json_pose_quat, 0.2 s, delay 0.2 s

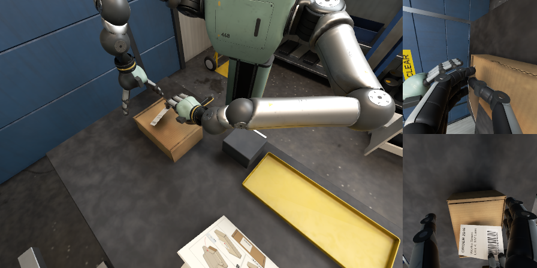R 476 -246 141, -1 0 -100, -96 28 1, 126, tips 0 -76 145, 23 74 147, 0 74 147, -23 74 146. L 449 -115 147, -31 -85 -42, 14 39 -91, 0, tips 0 6 144, 23 1 145, 0 -7 147, -23 -6 146. Base. Camera 803 213 632, -48 -30 -82, -47 88 -5
{"right": {"position": [0.476, -0.246, 0.141], "rotation": [0.005, 0.600, -0.800, -0.004], "gripper": 0.126, "thumb": [0.000, -0.076, 0.145], "index": [0.023, 0.074, 0.147], "middle": [0.000, 0.074, 0.147], "ring": [-0.023, 0.074, 0.146]}, "left": {"position": [0.449, -0.115, 0.147], "rotation": [0.092, -0.145, -0.830, 0.531], "gripper": 0.000, "thumb": [0.000, 0.006, 0.144], "index": [0.023, 0.001, 0.145], "middle": [0.000, -0.007, 0.147], "ring": [-0.023, -0.006, 0.146]}, "base": [0.000, 0.000, 0.000]}

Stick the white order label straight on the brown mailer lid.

{"right": {"position": [0.476, -0.247, 0.141], "ring": [-0.023, 0.074, 0.147]}, "left": {"position": [0.451, -0.110, 0.117], "rotation": [0.085, -0.150, -0.856, 0.487], "thumb": [0.000, 0.000, 0.141], "middle": [0.000, 0.000, 0.144], "ring": [-0.023, -0.005, 0.145]}}
